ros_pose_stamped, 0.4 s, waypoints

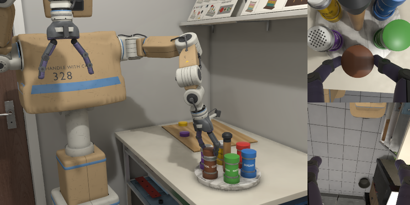R 394 -113 469, 0 0 -100, 0 100 0, 126, tips 0 -74 146, 0 74 147. L 440 386 127, 0 30 -95, 100 1 0, 47, tips 0 31 145, 0 -33 146. Base. Camera 1365 -340 568, -86 46 -21, 48 88 -4
right_pose: {position: {x: 0.3940, y: -0.1131, z: 0.4688}, orientation: {x: 0.000, y: -1.000, z: 0.001, w: 0.001}}
right_gripper: {position: 0.1261}
right_thumb: {thumb_x: 0.0000, thumb_y: -0.0744, thumb_z: 0.1461}
right_index: {index_x: 0.0000, index_y: 0.0736, index_z: 0.1467}
left_pose: {position: {x: 0.4396, y: 0.3862, z: 0.1270}, orientation: {x: -0.694, y: -0.704, z: -0.107, w: 0.108}}
left_gripper: {position: 0.0474}
left_thumb: {thumb_x: 0.0000, thumb_y: 0.0305, thumb_z: 0.1453}
left_index: {index_x: 0.0000, index_y: -0.0335, index_z: 0.1464}
base: {forward: 0.0000, left: 0.0000, turn_left: 0.000}

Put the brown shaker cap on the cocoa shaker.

right_pose: {position: {x: 0.3934, y: -0.1137, z: 0.4689}, orientation: {x: 0.000, y: -1.000, z: 0.001, w: 0.000}}
left_pose: {position: {x: 0.4390, y: 0.3857, z: 0.1072}, orientation: {x: -0.695, y: -0.703, z: -0.107, w: 0.108}}
left_gripper: {position: 0.0322}
left_thumb: {thumb_x: 0.0000, thumb_y: 0.0013, thumb_z: 0.1339}
left_index: {index_x: 0.0000, index_y: 0.0109, index_z: 0.1271}
base: {forward: 0.0000, left: 0.0001, turn_left: 0.000}
